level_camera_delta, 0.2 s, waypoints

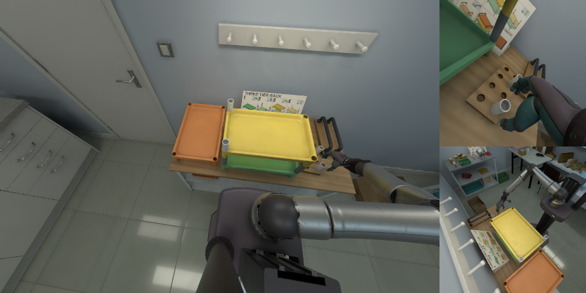R 641 825 343, 0 100 0, 8 0 100, 66, tips 15 6 124, 24 87 125, 7 87 125, -10 40 66, -21 39 60. Base. Camera 958, 0 87 48, 100 0 0

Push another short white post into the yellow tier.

R500513501500500500490t500506500i500495500m500495500r500500500l500500500
